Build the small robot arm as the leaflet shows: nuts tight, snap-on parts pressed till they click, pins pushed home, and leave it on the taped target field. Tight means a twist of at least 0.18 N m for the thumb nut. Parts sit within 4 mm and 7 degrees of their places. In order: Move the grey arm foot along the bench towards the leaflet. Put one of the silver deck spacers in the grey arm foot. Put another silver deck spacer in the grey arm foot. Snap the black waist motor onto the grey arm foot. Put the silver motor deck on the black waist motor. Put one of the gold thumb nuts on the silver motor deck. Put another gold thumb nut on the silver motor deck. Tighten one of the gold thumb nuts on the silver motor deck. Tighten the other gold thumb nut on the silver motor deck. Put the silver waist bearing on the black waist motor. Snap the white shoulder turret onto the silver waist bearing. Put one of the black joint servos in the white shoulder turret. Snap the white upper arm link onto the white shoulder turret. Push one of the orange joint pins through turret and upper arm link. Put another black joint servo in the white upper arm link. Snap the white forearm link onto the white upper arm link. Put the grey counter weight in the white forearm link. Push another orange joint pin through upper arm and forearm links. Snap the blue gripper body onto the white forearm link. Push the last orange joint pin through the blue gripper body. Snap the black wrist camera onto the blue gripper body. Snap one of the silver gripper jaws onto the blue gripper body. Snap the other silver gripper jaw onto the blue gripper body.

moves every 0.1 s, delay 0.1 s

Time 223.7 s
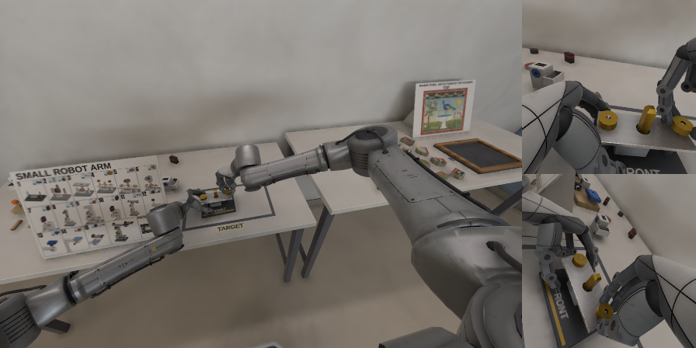C541 R465640385501600499427501568018t516532634i526567635m506566635r489544564e567566346 L443651379556574538552504415064t512489634i526409635m507409635r489456571e375612267

R499500500501560500500t501517495r500501498e459523497 Lm499499500
R499500500501560500500t501518495r500501498
R499499500501560499500t501518495r500502499e444517493
R499499500500559499500t501519495
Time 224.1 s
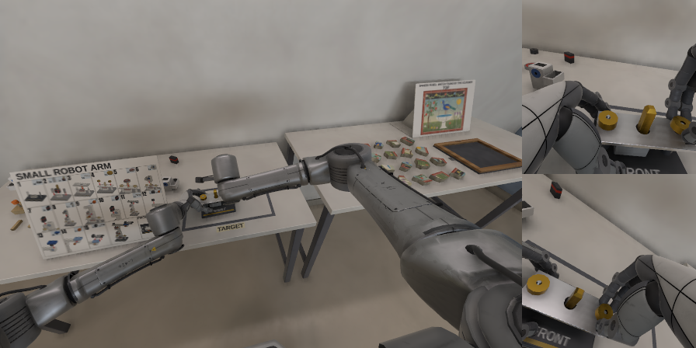C541 R465640385499600499500501600017t515532634i526566635m506565635r489545561e554576344 L443651379556574538552504415064t512489634i526409635m507408635r489456571e376612267

R499500500500547499500t500510498i499497499m500497499r500501500
R499500500501525498500t500501500i500501500m500499500r500499501
R499500500501507499500t500499500m500500499
R500500500500500499500m500500499
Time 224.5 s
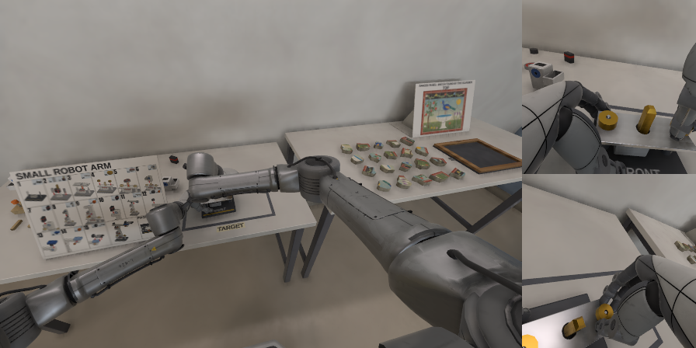C541 R466640385499600500559501581019t515531635i526567635m506566635r489546561e537582341 L443651379556574538552504415064t512489634i526409635m507408635r489456571e376612267

R500500500500487500500t500499500i500501500m500501500e511494504 Lt499503500
R499500501500466500500m500501500 Lm499500500
R501499500500449500500t499496500i500504500m500504500e548484511
R502499500500442500500
